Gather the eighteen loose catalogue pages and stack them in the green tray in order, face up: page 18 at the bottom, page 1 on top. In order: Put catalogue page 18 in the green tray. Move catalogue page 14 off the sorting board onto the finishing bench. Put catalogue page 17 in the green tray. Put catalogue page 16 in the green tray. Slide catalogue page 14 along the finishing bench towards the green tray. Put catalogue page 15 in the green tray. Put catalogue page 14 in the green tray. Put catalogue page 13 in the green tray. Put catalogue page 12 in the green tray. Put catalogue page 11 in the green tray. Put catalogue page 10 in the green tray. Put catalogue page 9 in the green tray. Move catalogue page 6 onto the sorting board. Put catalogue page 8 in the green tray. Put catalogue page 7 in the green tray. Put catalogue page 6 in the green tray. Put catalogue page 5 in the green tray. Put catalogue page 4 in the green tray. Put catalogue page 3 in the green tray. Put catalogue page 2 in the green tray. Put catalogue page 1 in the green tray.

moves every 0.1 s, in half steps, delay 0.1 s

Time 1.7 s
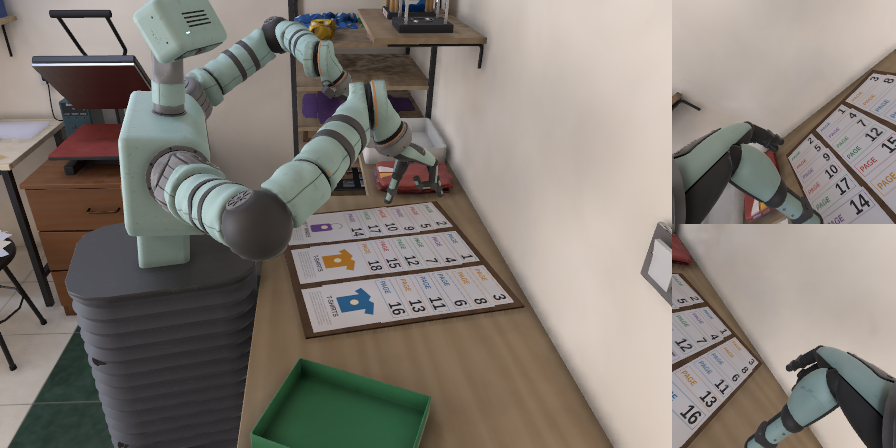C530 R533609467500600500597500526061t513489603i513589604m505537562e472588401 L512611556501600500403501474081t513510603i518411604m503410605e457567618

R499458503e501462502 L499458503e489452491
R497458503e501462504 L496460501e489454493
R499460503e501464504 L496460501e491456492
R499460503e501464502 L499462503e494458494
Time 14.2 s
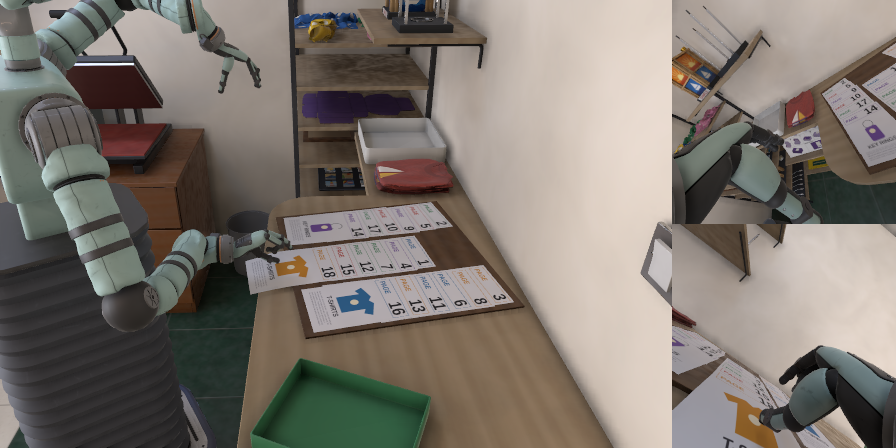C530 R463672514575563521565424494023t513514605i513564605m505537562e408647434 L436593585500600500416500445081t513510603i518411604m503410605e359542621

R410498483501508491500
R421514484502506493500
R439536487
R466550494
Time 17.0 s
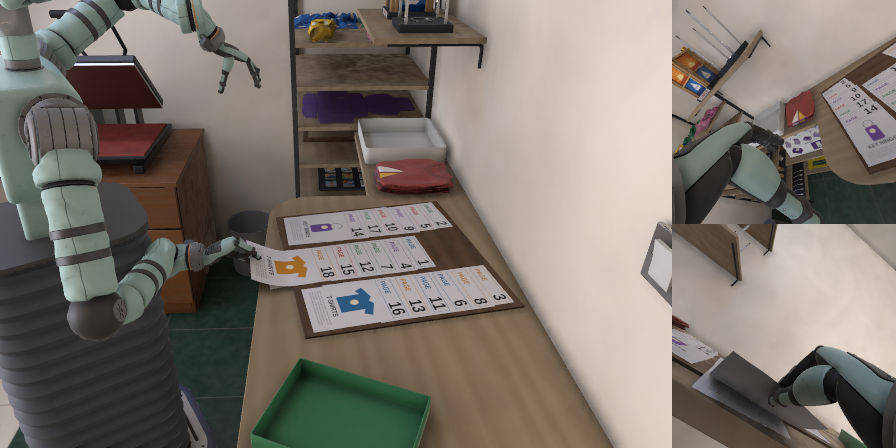C530 R450673511579559519561421491000t513535606i514546606m505537562e394650432 L436593585500600500416500445081t513510603i518411604m503410605e360542621

R518434504504500486500m500500498
R530416507504500480500m500500497
R543410509505496477500t500508498
R552412512506492479500m500500498
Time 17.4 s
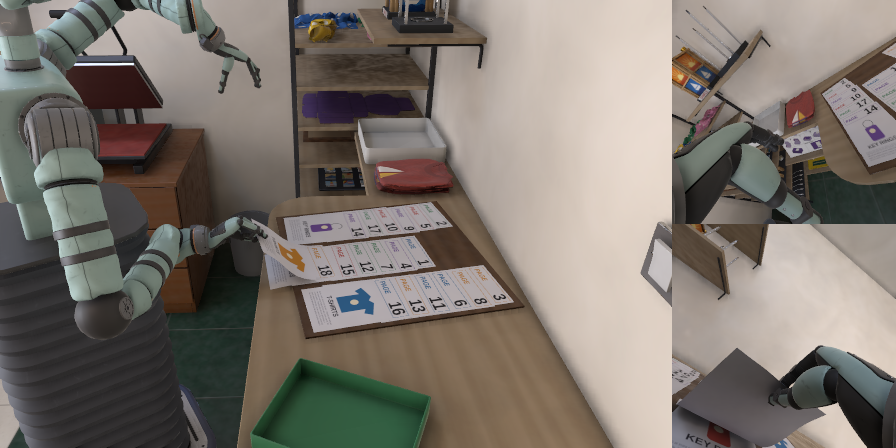C530 R456657512585549521551415489000t513535606i514546606m505537560e398649431 L436593585500600500416500445081t513510603i518411604m503410605e360542621

R563416513504486482500
R572422508506482485500e590448481
R578428493505478490500
R582432475504476492500
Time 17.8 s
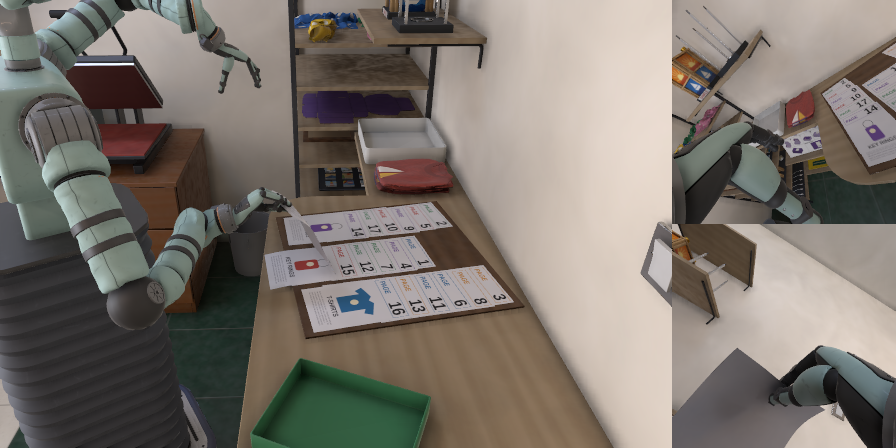C530 R471639514587537533542410490000t513535606i514546606m505537558e413641429 L436593585500600500416500445081t513510603i518411604m503410605e360542621

R570436443503482495500
R548444408499494498500
R532454388499504498500
R527464379499508498500
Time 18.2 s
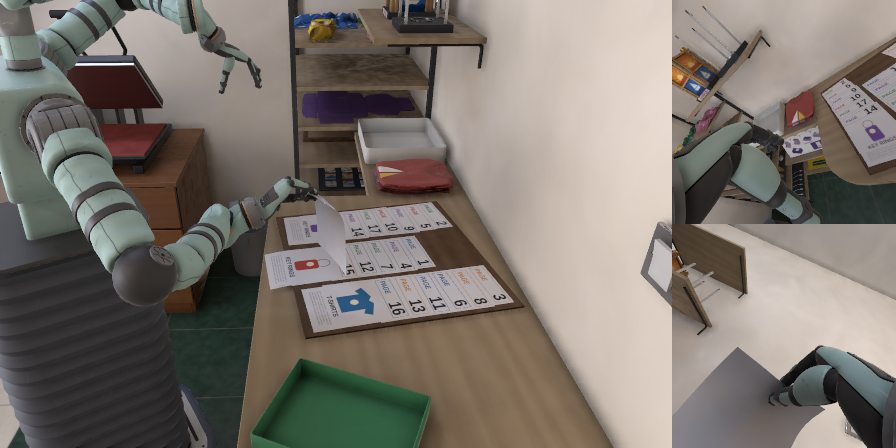C530 R486626496584534542540409494000t513535606i514546606m505537558e425610410 L436593585500600500416500445081t513510603i518411604m503410605e359541621

R527472377500510500500e487372449
R529476377500512500500e493374473
R528480375499514498500
R528486375499514498500
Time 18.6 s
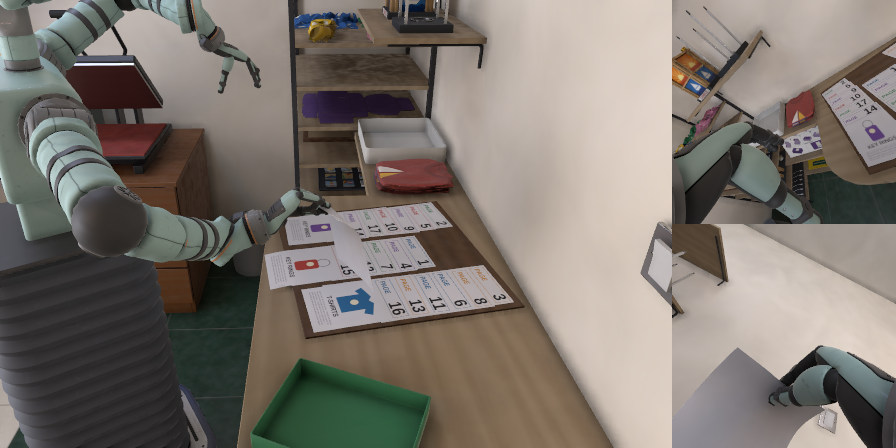C530 R492621472586535537540409492000t513535606i514546606m505537558e424588403 L436593585500600500416500445081t513510603i518411604m503410605e359542621

R527490377500520500500
R524494380501528502500
R518496395501534504500
R513498418499536504500
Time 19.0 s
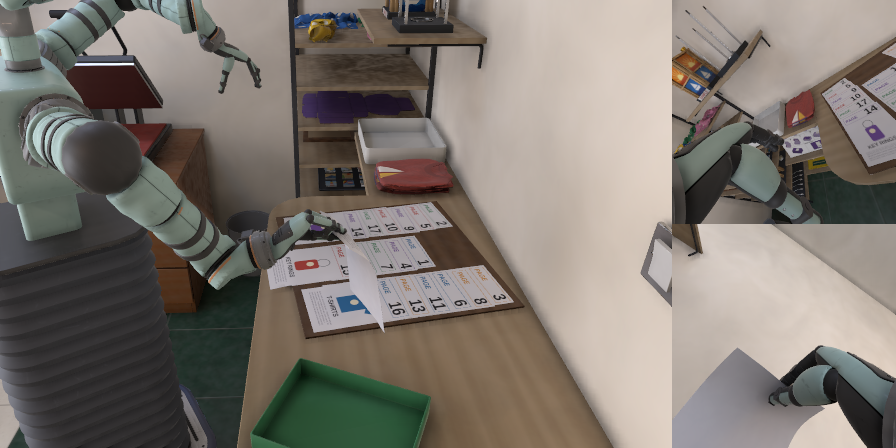C530 R499620446590536524540409485000t513535606i514546606m505537558e424567406 L436593585500600500416500445081t513510603i518411604m503410605e359542621

R508498434498538507500
R506498443499540509500
R507498445500540506500
R507498445500538506500
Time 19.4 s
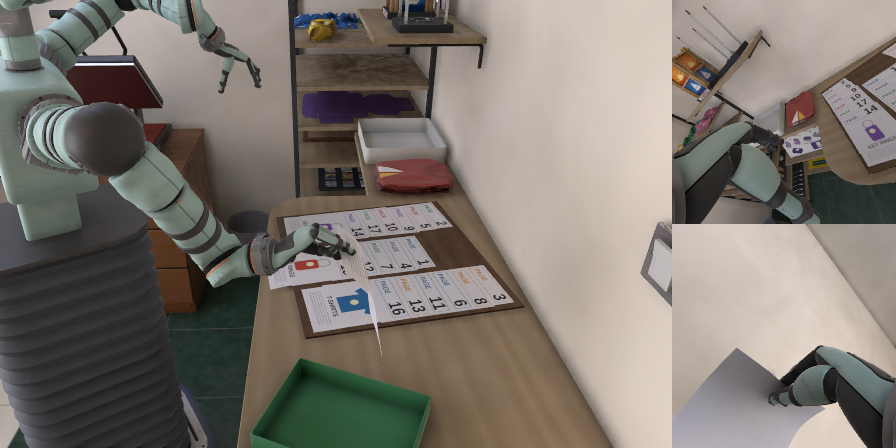C530 R502619431591541498539411475000t513535606i514546606m505537558e425562408 L436593585500600500416500445081t513510603i518411604m503410605e359542621

R509498438499538509500
R512498429499538509500
R517500417500530506500
R520502403501520504500
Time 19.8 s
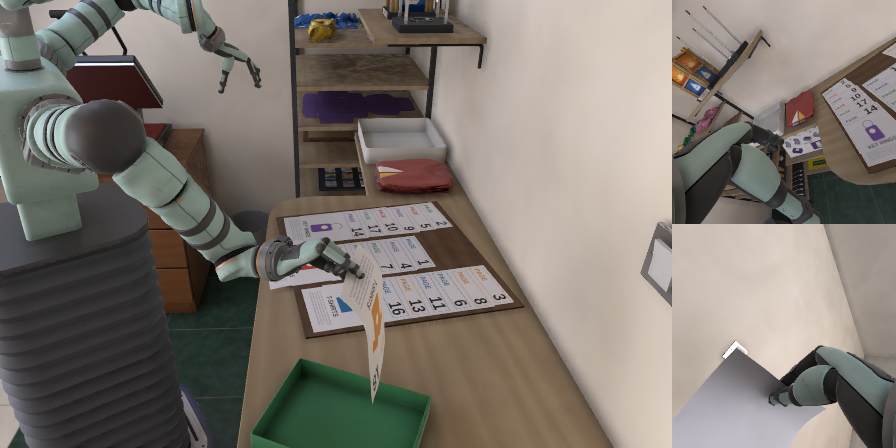C530 R505620415585546474536414464000t513535606i514546606m505537558e426561409 L436593585500600500416500445081t513510603i518411604m503410605e359542621

R525508405501510502500
R528514419
R518512446
R505504477
